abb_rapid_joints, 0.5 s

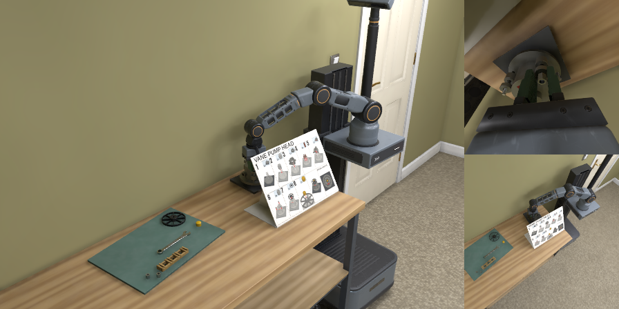R joints 106 60 56 0 64 92, -110 -583 112, 0 0 -100, -31 -95 0, 21. Torso joints 572. Base. Camera 1287 -1881 1097, -69 58 -43, 65 76 -2
MoveAbsJ [106.3,59.7,56.0,0.2,64.2,91.7], vmax, fine, tool0;
g_MoveTo 21.2;
Set_torso [572.1];
Set_base [0.0,0.0,0.0];

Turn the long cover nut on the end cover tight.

MoveAbsJ [106.5,59.5,56.4,0.6,63.8,30.2], vmax, fine, tool0;
